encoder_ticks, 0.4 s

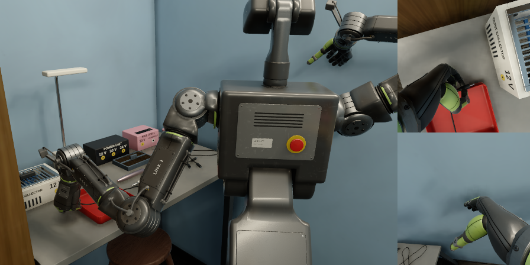R joints 28 131 31 141 -75 65 -48, 323 -207 497, 60 44 -67, 64 -77 7, 96, tips 15 -12 123, 21 106 124, 4 106 125, -13 107 122, -28 104 102. L joints -39 18 75 111 48 -93 111, 99 610 32, 73 -4 -68, 63 -36 69, 0, tips 18 -35 106, 19 -55 108, 6 -45 62, -10 -43 55, -22 -42 50. Torso joints 426. Base. Camera -836 171 624, 94 3 -33, 4 -100 2
2367,3540,2404,3649,1192,2788,1496,96,15,-12,123,21,106,124,4,106,125,-13,107,122,-28,104,102,1602,2253,2898,3316,2594,986,3315,0,18,-35,106,19,-55,108,6,-45,62,-10,-43,55,-22,-42,50,426,0,0,2048

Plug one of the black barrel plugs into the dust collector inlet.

2367,3540,2405,3649,1192,2788,1496,96,15,-12,123,21,106,124,4,106,125,-13,107,122,-28,104,102,1603,2254,2896,3313,2592,988,3314,1,21,-47,101,21,-43,100,6,-45,63,-10,-43,55,-22,-42,50,426,0,0,2048
